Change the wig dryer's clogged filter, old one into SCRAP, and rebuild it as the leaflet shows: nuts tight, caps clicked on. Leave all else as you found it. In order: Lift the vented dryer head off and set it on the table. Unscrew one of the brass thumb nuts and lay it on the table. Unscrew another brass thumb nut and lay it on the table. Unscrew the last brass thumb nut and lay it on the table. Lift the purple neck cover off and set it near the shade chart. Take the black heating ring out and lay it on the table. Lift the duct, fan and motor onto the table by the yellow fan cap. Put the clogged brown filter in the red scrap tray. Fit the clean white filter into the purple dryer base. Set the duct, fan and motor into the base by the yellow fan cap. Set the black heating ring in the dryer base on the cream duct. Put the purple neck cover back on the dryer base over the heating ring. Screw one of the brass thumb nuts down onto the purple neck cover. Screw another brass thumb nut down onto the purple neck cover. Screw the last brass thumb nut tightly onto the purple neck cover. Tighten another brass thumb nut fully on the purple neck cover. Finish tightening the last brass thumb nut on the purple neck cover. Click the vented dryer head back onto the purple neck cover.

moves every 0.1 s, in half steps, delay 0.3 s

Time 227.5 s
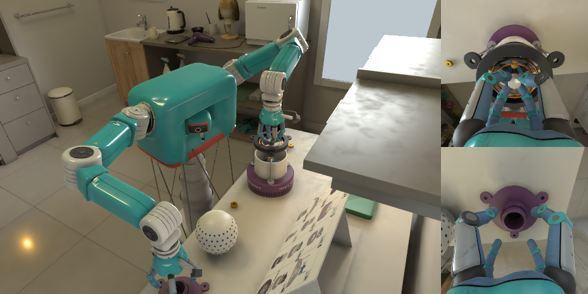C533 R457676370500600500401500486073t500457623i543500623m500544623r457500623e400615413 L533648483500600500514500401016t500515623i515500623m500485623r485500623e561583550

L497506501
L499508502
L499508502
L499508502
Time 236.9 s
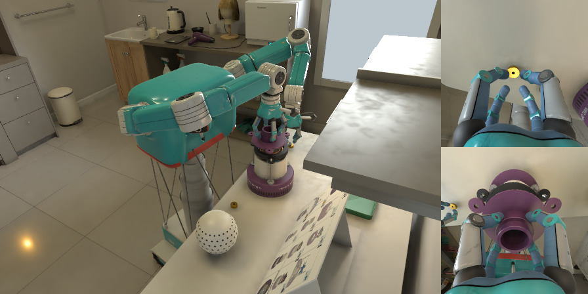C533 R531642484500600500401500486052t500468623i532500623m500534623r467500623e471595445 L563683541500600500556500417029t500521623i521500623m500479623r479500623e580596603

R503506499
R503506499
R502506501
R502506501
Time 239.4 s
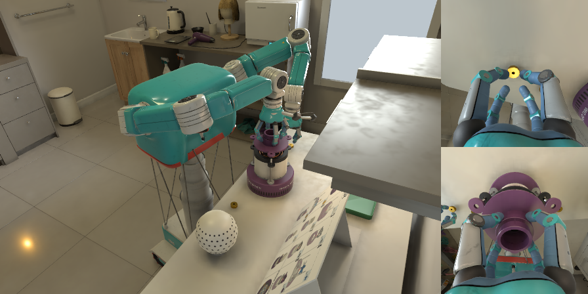C533 R533644483500600500401500486052t500468623i532500623m500534623r467500623e472596445 L563683541500600500556500417029t500521623i521500623m500479623r479500623e580596603

R499498502i475502490r525502490
R499500502i475502490r525502490
R499502502i475502490m499474490r525502490
R497504501i475502490m499474490r525502490
R498504499i475502490m499474490r525502490
R498504499i475502490m499474490r525502490
R497506501i475502490m499474490r525502490
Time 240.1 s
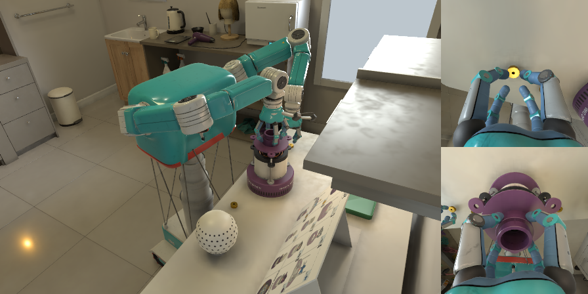C533 R533645483500600500401500486052t500468623i532500623m500534623r467500623e472597445 L563683541500600500556500417029t500521623i521500623m500479623r479500623e580596603

R499506502i475502490m499474490r525502490
R499506502i475502490m499474490r525502490
R499506502i475502490m499474490r525502490
R499506502i475502490m499474490r525502490
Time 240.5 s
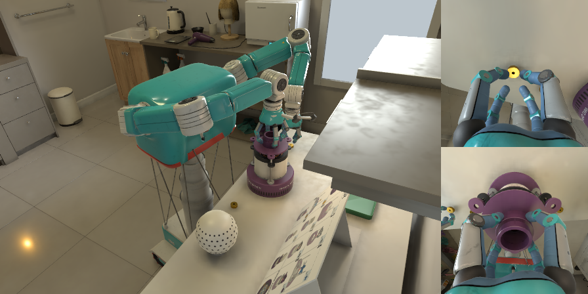C533 R533647483499600500401499486052t500468623i532500623m500534623r467500623e472598444 L563683541500600500556500417029t500521623i521500623m500479623r479500623e580596603

R499506502i475502490m499474490r525502490
R497506501i475502490m499474490r525502490
R497506501i475502490m499474490r525502490
R497506501i475502490m499474490r525502490
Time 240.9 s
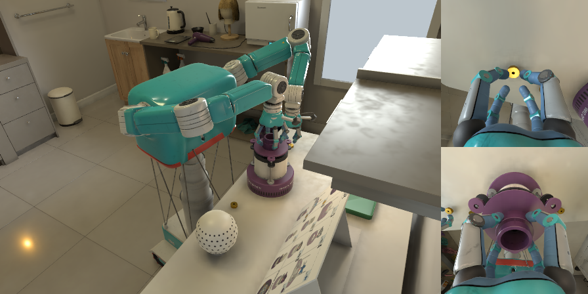C533 R533649483500600500401500486052t500468623i532500623m500534623r467500623e472599444 L563683541500600500556500417029t500521623i521500623m500479623r479500623e580596603

R499508502i475502490m499474490r525502490
R499506502i475502490m499474490r525502490
R497496501t500517494i476502491m499474490r525502490
Ri475502491m499474490r525502490
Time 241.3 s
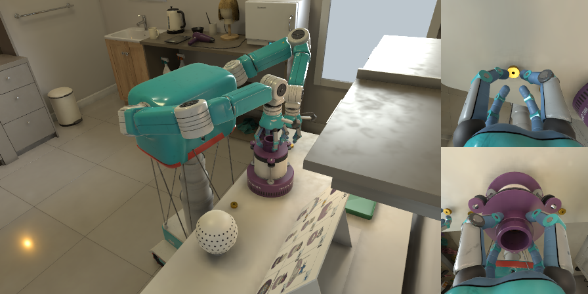C533 R533651483500600500401500486052t500468623i532500623m500534623r467500623e472600443 L563683541500600500556500417029t500521623i521500623m500479623r479500623e580596603

Ri476502491m499474490r525502490
Ri476502491m499474490r525502490
Ri475502491m499474490r525502490
Ri475502491m499474490r525502490
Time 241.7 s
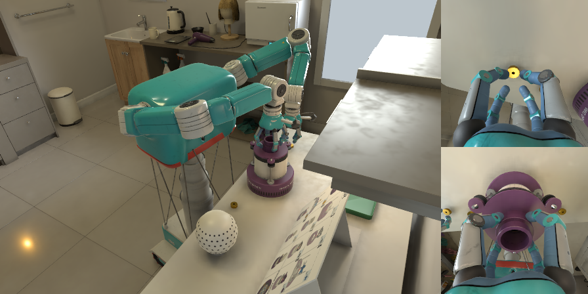C533 R533651483500600500401500486052t500468623i532500623m500534623r467500623e472600443 L563683541500600500556500417029t500521623i521500623m500479623r479500623e580596603

R500498500t500513496i481502494m499480494r520502494
Rt500504499i493501499m500493499r507501499
Rt500499500i501500500m500501500r499500500
Rt500498500i502500500m500502500r498500500
R499496502t500497500i503500500m500503500r497500500
R499478502t500496500i504500500m500504500r496500500
R497458501t500491500i509500500m500508500r492500500
R496444499500498500500m500506500
R497442492500496500500
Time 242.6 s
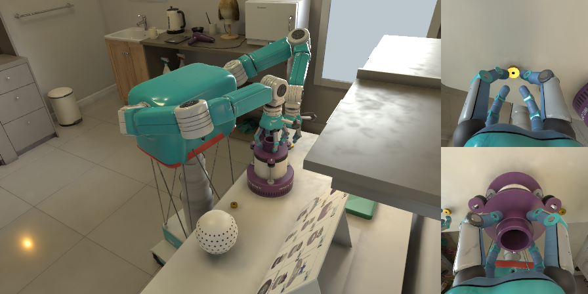C533 R533650483500600500401500486060t500464623i536500623m500537623r463500623e472599444 L563683541500600500556500417029t500521623i521500623m500479623r479500623e580596603

R494452476500488500500m500502500
R494468457500476500500i501500500
R489488429501464498500
R487506409501454498500
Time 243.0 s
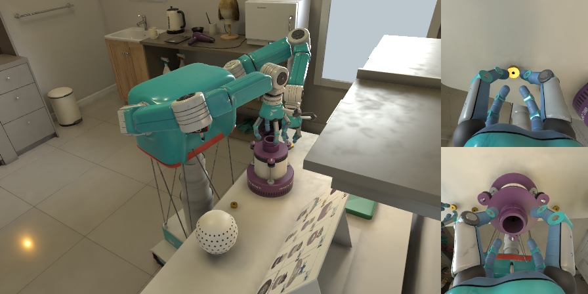C533 R532639481499600500402499481073t500457623i543500623m500543623r457500623e471594444 L563683541500600500556500417029t500521623i521500623m500479623r479500623e580596603

R486520395500448500500
R484532393498446499500
R485542403498450499500
R488548418500458500500
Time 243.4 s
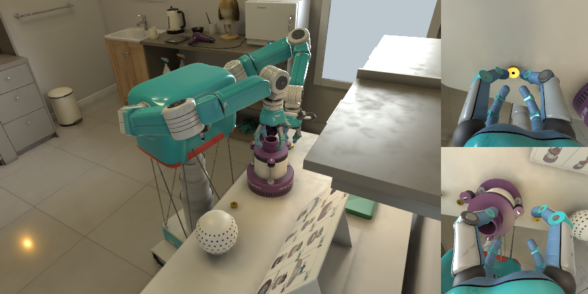C533 R530639462500600500413500451073t500457623i544500623m500543623r457500623e464598435 L563683541500600500556500417029t500521623i521500623m500479623r479500623e580596603

R492558434500466500500
R493568448498472499500
R491580451498474499500
R491592447500474500500
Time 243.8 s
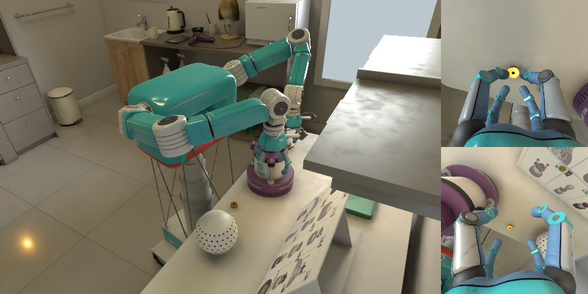C533 R528651443500600500433500426073t500457623i544500623m500544623r456500623e458606428 L563683541500600500556500417029t500521623i521500623m500479623r479500623e580596603

R493590448501474498500
R492582454501476498500
R494558467498482499500
R495538479498488499500
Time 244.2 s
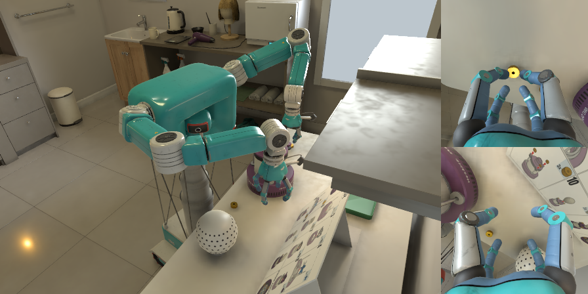C533 R527670432500600500449500414073t500457623i544500623m500544623r456500623e455617424 L563683541500600500556500417029t500521623i521500623m500479623r479500623e580596603

R497518490
hold
hold
hold
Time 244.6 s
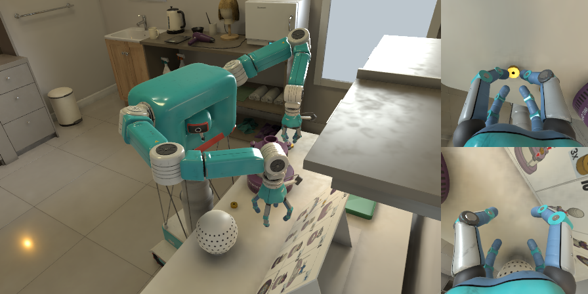C533 R526680426500600500458500409073t500457623i544500623m500544623r456500623e454622423 L563683541500600500556500417029t500521623i521500623m500479623r479500623e580596603

hold
hold
hold
R497496501
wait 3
L501512503t500503500i503500500m500497500r497500500
L503524503
R500496500 L503526503m500498500
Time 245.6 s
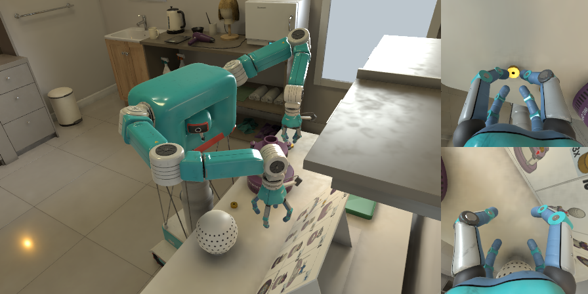C533 R526680426500600499458500409073t500457623i544500623m500544623r456500623e453622422 L563683541500600500556500417029t500521623i521500623m500479623r479500623e580596603

L501522503
L499518502
L499516502
hold
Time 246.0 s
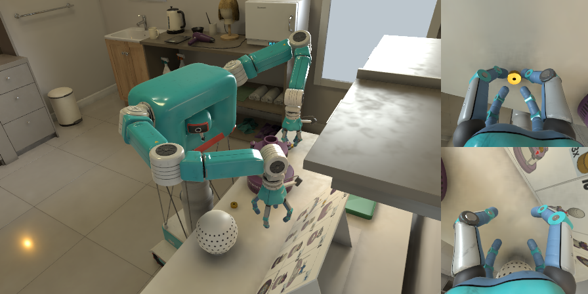C533 R526679426500600499458500409073t500457623i544500623m500544623r456500623e453622422 L564689541500600500556500417034t500524623i524500623m500477623r476500623e581599602

hold
hold
hold
Lt500497500i496500500m500504500r503500500
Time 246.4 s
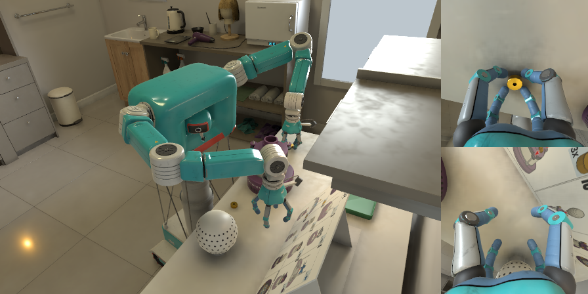C533 R526679426500600499458500409073t500457623i544500623m500544623r456500623e453622422 L564691541500600500556500417034t500524623i524500623m500477623r476500623e582600601

L497498501t500496500m500505500r504500500
Lt500496500i496500500m500505500r504500500
Lt500496500i495500500m500505500r504500500
Lt500496500m500505500r504500500
Lt500496500i495500500m500505500r504500500
Lt500501500i499500500m500500499r505500500
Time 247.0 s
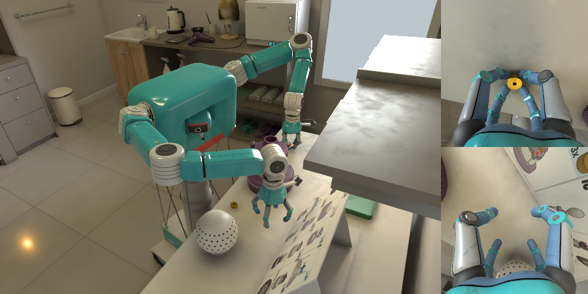C533 R526679426500600499458500409073t500457623i544500623m500544623r456500623e453622422 L564692541500600500556500417025t500519623i519500623m500481623r480500623e582600601

L499494502t500497499i495500498m500507497r505500498
L497478501t500491496i487500494m500514493r512500494
L495460496500496500500t500486493i480500489m500520489r518500490
L483444484500484500500t500486493m500520489r518500490
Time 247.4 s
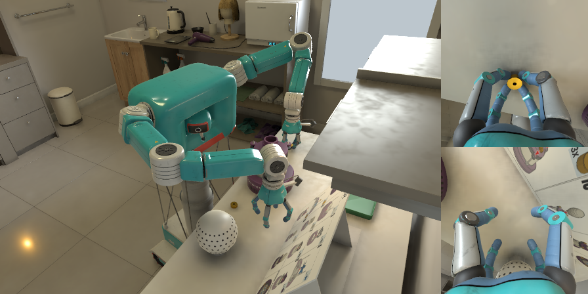C533 R526679426500600499458500409073t500457623i544500623m500544623r456500623e453622422 L564691541500600500556500417023t500519623i518500624m500483623r482500624e581600601

L469434470500472500500t500487493e489464478
L454426454500460500500e486456454
L442424440500448500500e484454438
L436422434499442502500e479452429
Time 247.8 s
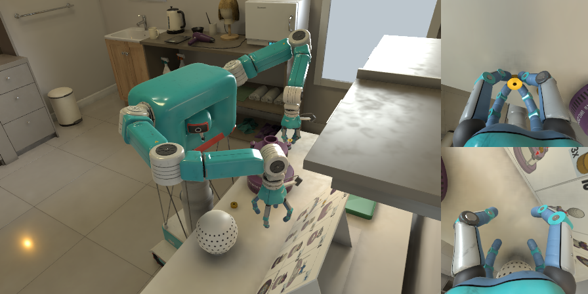C533 R526679426500600499458500409073t500457623i544500623m500544623r456500623e453622422 L560681538500600500565500424019t500517623i516500623m500484623r484500622e580595600

L435422436499442502500e472450431
L433420435499442502500
L432420432499440502500
L434422433500440500500
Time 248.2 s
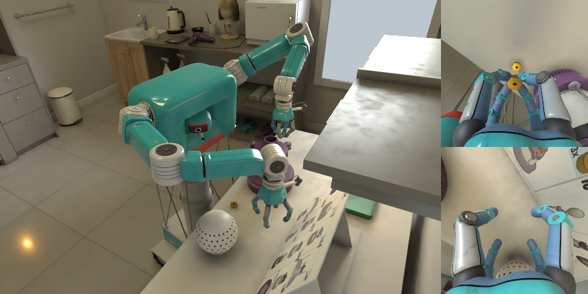C533 R526679426500600499458500409073t500457623i544500623m500544623r456500623e453622422 L548664524500600500590500456019t500517623i516500623m500484623r484500622e575584586

L432426432500438500500
L432430432499438502500
L432434432499438502500e432458439
L440450440499446502500e435466446
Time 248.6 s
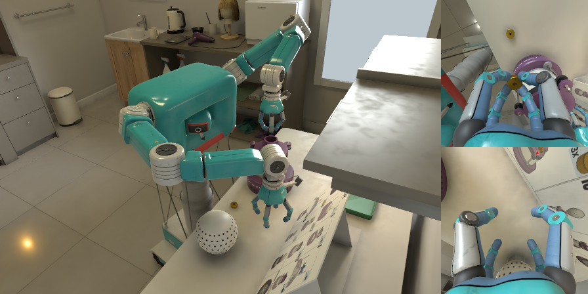C533 R526679426500600499458500409073t500457623i544500623m500544623r456500623e453622422 L533648509501600500600499500019t500517623i516500623m500484623r484500622e565573571

L449470450500454500500
L464496466500468500500
L478518480499480502500
L490532492
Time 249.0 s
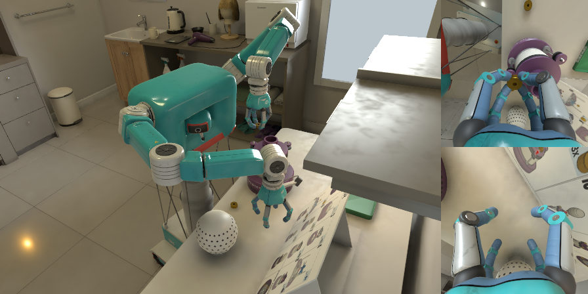C533 R526679426500600499458500409073t500457623i544500623m500544623r456500623e453622422 L521638496500600501592500540019t500517623i516500623m500484623r484500622e551566559

L498536499
L499522502498500499500
hold
Lm501519490
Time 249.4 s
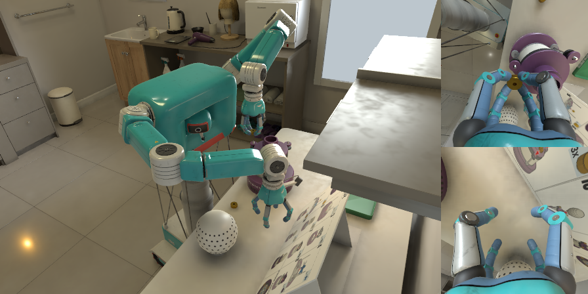C533 R526679426500600499458500409073t500457623i544500623m500544623r456500623e453622422 L518644493499600500588500548019t500517623i516500623m500484623r484500622e550568554

hold
L499500502500498500500
L500510504500486500500
L501522509500478500500
